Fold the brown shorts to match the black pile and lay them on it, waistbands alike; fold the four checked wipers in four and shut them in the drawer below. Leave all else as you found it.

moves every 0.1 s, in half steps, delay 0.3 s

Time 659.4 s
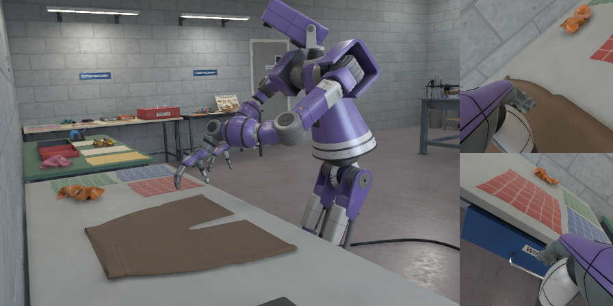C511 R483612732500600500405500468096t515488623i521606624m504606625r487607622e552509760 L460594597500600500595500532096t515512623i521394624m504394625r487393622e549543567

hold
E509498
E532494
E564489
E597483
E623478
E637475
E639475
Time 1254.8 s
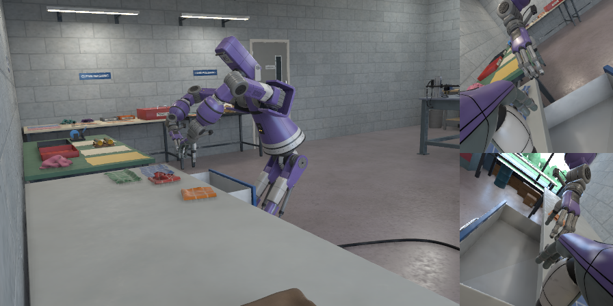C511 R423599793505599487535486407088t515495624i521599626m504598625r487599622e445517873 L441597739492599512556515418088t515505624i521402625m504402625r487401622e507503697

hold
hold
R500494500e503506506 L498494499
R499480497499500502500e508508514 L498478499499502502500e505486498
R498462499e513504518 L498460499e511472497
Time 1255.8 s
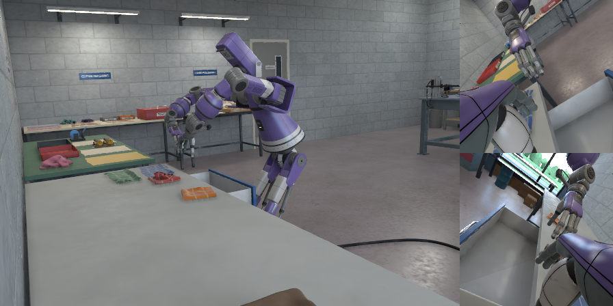C511 R423591792504599486535486407088t515495624i521599626m504598625r487599622e448519877 L440589739491599511555514417088t515505624i521402625m504402625r487401622e509497697

hold
L500498500
hold
B503498500
B514492500
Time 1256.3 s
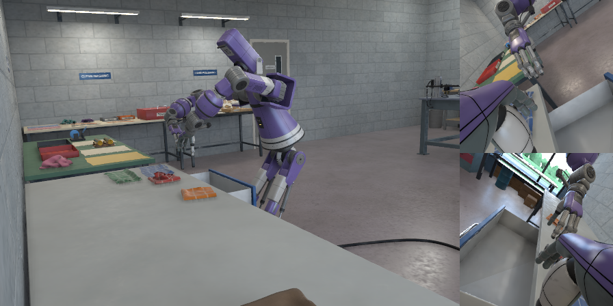C511 R423590793505599487535486407088t515495624i521599626m504598625r487599622e449522877 L441589739492599512555514417088t515505624i521402625m504402625r487401622e509497696

B528484500
B539478500
B545474499
B545474499
B541477500
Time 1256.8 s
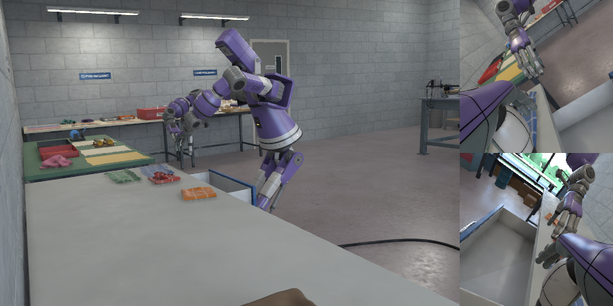C511 R415589793505599487535486407088t515495624i521599626m504598625r487599622e437522878 L432588740492599512555514418088t515505624i521402625m504402625r487401622e497497697

B531483500
B517491500
hold
hold
hold
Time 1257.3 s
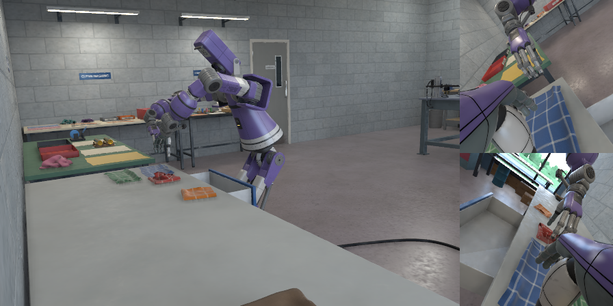C511 R389590793506599487535486407088t515495624i521599626m504598625r487599622e415522878 L406589740493599512555514417088t515505624i521402625m504402625r487401622e475497697

hold
hold
hold
hold
hold
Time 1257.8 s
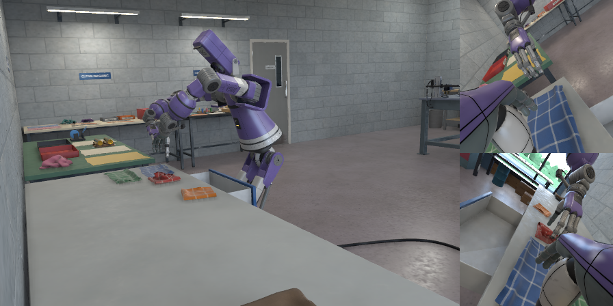C511 R390590793505599487535486407088t515495624i521599626m504598625r487599622e415522878 L407589740492599512555514417088t515505624i521402625m504402625r487401622e476497697

hold
E500502
E500516
E500538
E500553
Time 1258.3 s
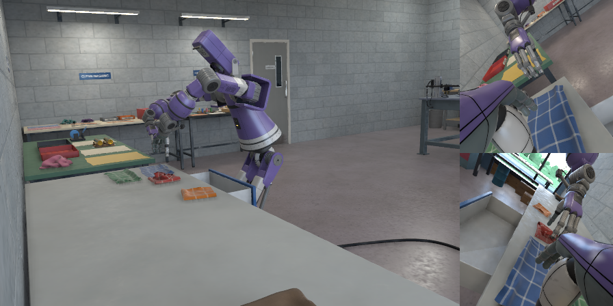C511 R390590793505599487535486407088t515495624i521599626m504598625r487599622e415522878 L407589740492599512555514417088t515505624i521402625m504402625r487401622e476497697

E500548
hold
hold
hold
hold
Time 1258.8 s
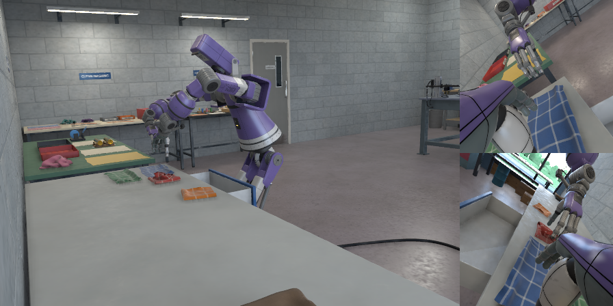C511 R390590793505599487535486407088t515495624i521599626m504598625r487599622e415522878 L407589740492599512555514417088t515505624i521402625m504402625r487401622e476497697

hold
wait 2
R504500489 L491500504
R511502476502498501500 L479502509498502499500
R515504465504498502500 L469504515496504498500e475514521
R518506455504498502500 L463508518496506498500e474522522
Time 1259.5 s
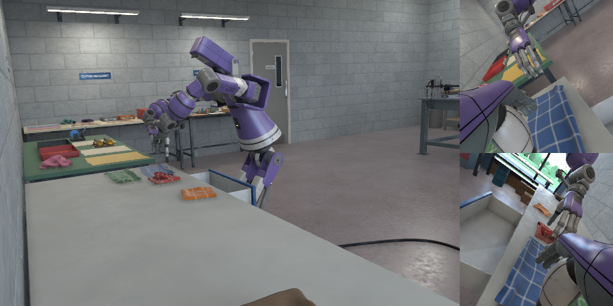C511 R390590793505599487535486407088t515495624i521599626m504598625r487599622e415522877 L407589740492599512555514417088t515505624i521402625m504402625r487401622e475498697

R522508452504498502500 L460512519496506498500e469530527
R522512451504498502500 L460514519496506498500e468532530
R521518454504498502500 L463520518496506498500e470538529
R520518456505498503500 L464520519496506500500e473538528
R519520458505498503500 L468522517494506499500e475538529
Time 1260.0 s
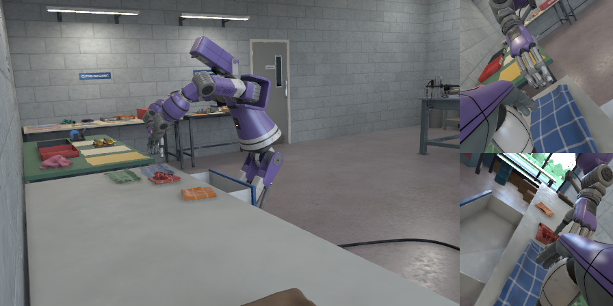C511 R395591782504599490537489408088t515495624i521599626m504598625r487599622e411522869 L398591744495599509551511415088t515505624i521402625m504402625r487401622e467504704

R518524462504498502500 L473526517495506497500e479542530
R515524465504498502500 L475526516496506498500e482542529
R514526467504496502500 L478528515496506500500e484542530
R514530471504496502500 L483532514496504500500e486544526
R513532475504498502500 L485532515496504498500e489542528
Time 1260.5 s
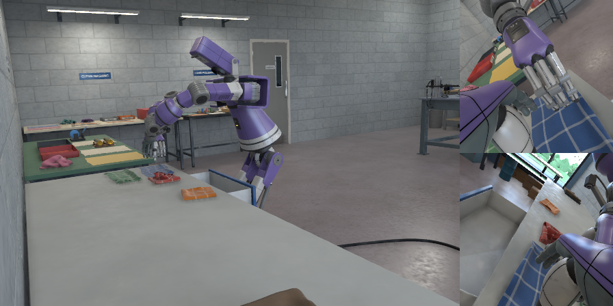C511 R400597771502600494539494408088t515495624i521599626m504598625r487599622e407524859 L389597749498600505546506411088t515505624i521402625m504402625r487401622e460515713

R512536479504498502500 L488538514496504498500e490546531
R508536482504498502500 L490538510496502500500e494544528
R505532487 L493532505e496536523
R505526491502498501500 L497526505498500499500e498528517
R502514496 L499514502
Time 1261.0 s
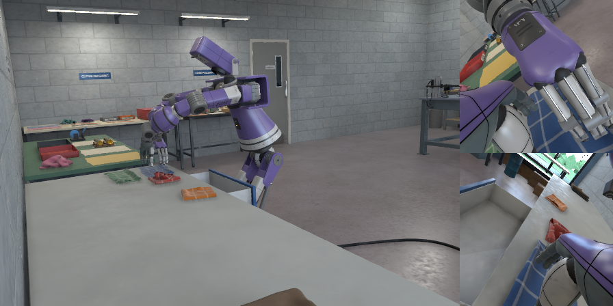C511 R403606764501600498541498409088t515495624i521599626m504598625r487599622e405528849 L385606753499600502542502409088t515505624i521402625m504402625r487401622e458527721

hold
hold
hold
hold
R500504500 L500502500
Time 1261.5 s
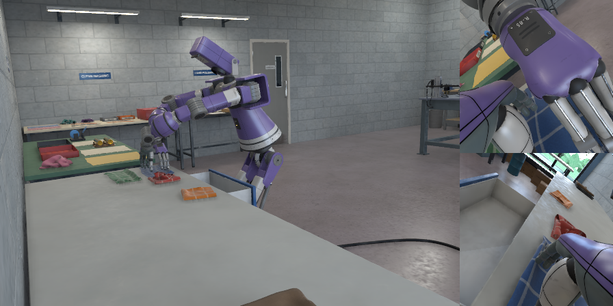C511 R404611762500600499542499409088t515495624i521599626m504598625r487599622e405530847 L384611753500600501542501409088t515505624i521402625m504402625r487401622e457531723

R500506500 L500506500
R500508500 L499508502
R500508500 L499508502
R500508500 L500508500
R500506500 L501508498
R500506500 L500508500
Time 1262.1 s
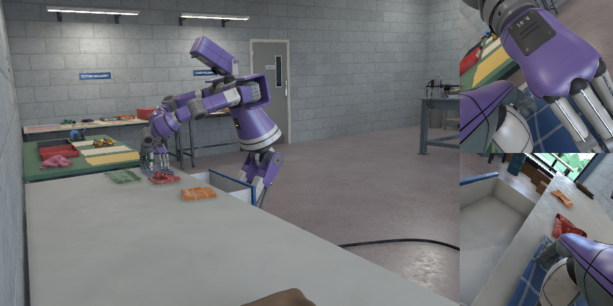C511 R404612762500600499542499409088t515495624i521599626m504598625r487599622e406531847 L384612753500600501542501409088t515505624i521402625m504402625r487401622e457533724

R500508500 L500508500
R500510500 L500508500
Lm500499501
L500510500t500499501
R499508502m500501501 Lm501499501
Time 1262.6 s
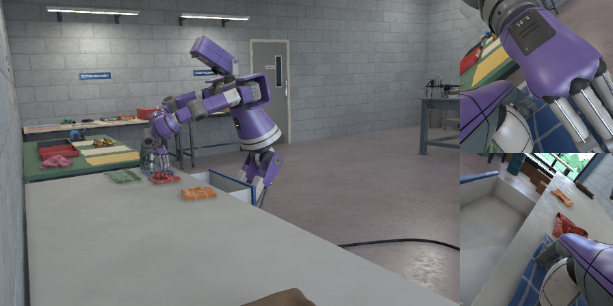C511 R404613762500600499542499409089t515494624i521599626m504598625r487599622e406531846 L384613753499600501542501409089t515506624i521402626m504402625r487401622e457534725

L503508499
Rt500502501m500502501 Lt500498500
hold
Lt500498500i500502500m500501500r500504500
Rt500502500 Lt500493502i500505501m500503500r500507500
Rt500503500i500499500m500499500r500496500 L500508500t500493501
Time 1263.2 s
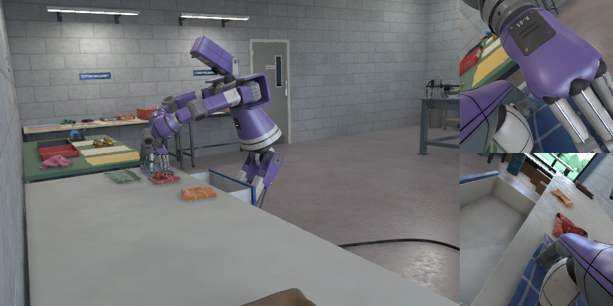C511 R404613762500600499542499409089t515494625i521599626m504598625r487599622e406531847 L384613753499600501542501409088t515505625i521402626m504402625r487401622e457534725

Rt500507501i500496501m500498500r500495500 Lt500495501i500502500
Rt500511502i500494501m500496500r500495500 Lt500497500
Rt500508501i500496500m500497500 Lt500499500r500501500
Rt500504501i500499500
Rt500502500r500498500 Lt500499500r500502500
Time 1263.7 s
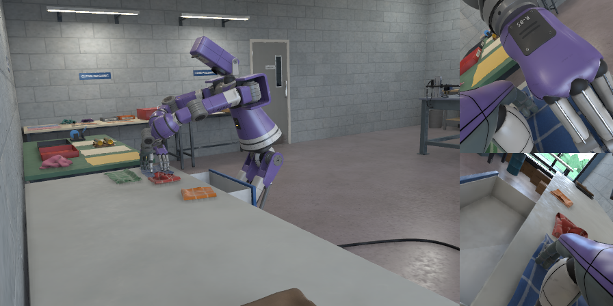C511 R404613762500600499542499409086t515496625i521596626m504598625r487595622e406531847 L384613753500600501542501409083t515503625i521405626m504403625r487407622e457534725

Rt500501500i500501500 Li500499500
Lt500499500
Rt500500499i500501499 Lt500499500
Lt500501500
Rt500501500r500499500
Rt500502501i500499500m500498501r500497500
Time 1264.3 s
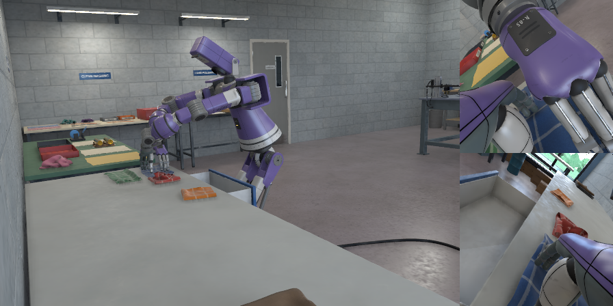C511 R404613762500600499542499409082t515498625i521594626m504596625r487592622e406531846 L384613754499600501542501409084t515503625i521405626m504403625r487409622e457534725

hold
Rt500502500m500498500 Lt500499500
Rr500501500 Lt500494501i500503500m500503500
Rt500501500i500499500r500505500 Lt500488501i499507500m500505500
Rt500504500i500498500r500502500 L503510499t501476501i499512501m500508500
Rt500512501i500494500m500496500r500498500 Lt501467498i499517500m500510500r500501500
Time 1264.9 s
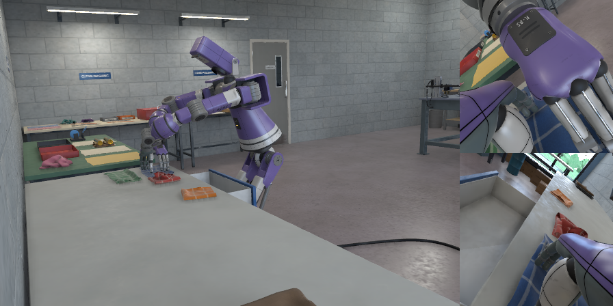C511 R404613762500600499542499409082t515497624i521594625m504595625r487589622e406531846 L384613754499600501542501409084t515503625i521405626m504404625r487409622e457534725

Rt501519501i500490501m500494501r500496500 L502510501t501474498i500513500m500508500r500503500
Rt501518501i500491501m500493501r500496500 L502510501t501487498i500506499m500505500r500505500
Rt501514500i500493500m500495500r500495500 Lt500502500i501500500m500501500r500503500
Rt501506500m500497500r500495500 Lt499514501i501494500m500496500r500499500
Rm500497500r500494500 Lt499521501i501489500m500494501r500496500
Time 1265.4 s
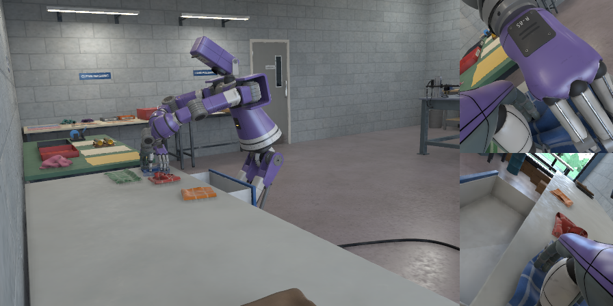C511 R403613762500600499542500409064t515509625i521586626m504589625r487588622e406531846 L384613754500600500542501409040t516474624i520421626m504416625r487412622e457534725

R502508501t500502499i500498499m500496500r500494500 Lt499521500i500489499m500494500r500496500
Rt500501500m500497500 L501508498t500518499i500492499m500497500
Rm500497500r500496500 Lt500513499m500498500
Ri500499500r500497500 Li500499500
Lt500501500i500503501m499501501r500501500
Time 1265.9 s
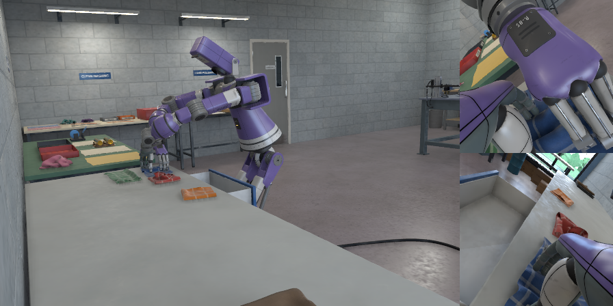C511 R404613762500600500542500409056t514512624i521581625m504583625r487579622e406531846 L384613753500600500542501409071t515496624i521410625m504410625r487410622e457534725

Rt501500500i500501501m500500501r500501500 Lt500491501i500506501m500502501r500506500
Rt501497500i500505501m500503501r500507500 L501508498t501479500i500511500m500505500
Rt501494500i500507500m500506500r500511500 L501510498t501469498i500516499m500508499
Ri500506500r500509500 L502510501t501472497i499515499m500509499r500504500
Rt501495500i500505500m500505500 Lt501483498i500511499m500509500r500509500
